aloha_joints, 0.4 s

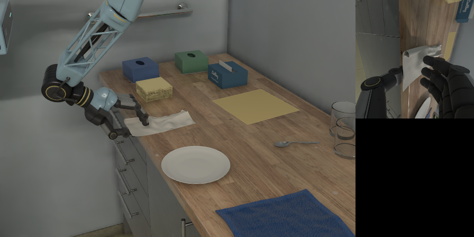R joints 26 80 12 144 -13 -88 -28, 494 -10 23, 77 6 -63, 63 6 78, 32, tips 0 -29 176, 30 27 178, 0 26 178, -30 26 178. Torso joints 777. Camera 293 -1194 638, 25 86 -45, 96 -29 -2
[0.446, 1.391, 0.204, 2.514, -0.233, -1.542, -0.483, 0.21, 0.000, -0.029, 0.176, 0.030, 0.027, 0.178, 0.000, 0.026, 0.178, -0.030, 0.026, 0.178, 0.777]

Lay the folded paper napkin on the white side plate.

[0.448, 1.403, 0.195, 2.520, -0.243, -1.559, -0.485, 0.13, 0.000, -0.023, 0.176, 0.030, 0.021, 0.178, 0.000, 0.018, 0.178, -0.030, 0.018, 0.178, 0.777]
